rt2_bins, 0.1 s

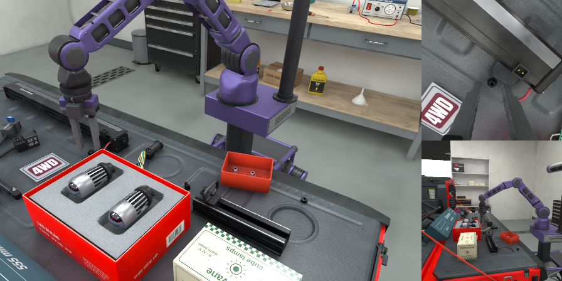R 581 -99 900, 0 0 -100, -59 81 0, 32. Camera 936 556 1376, -67 -49 -55, -61 79 3

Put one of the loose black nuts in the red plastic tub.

0 128 128 125 128 128 129 154
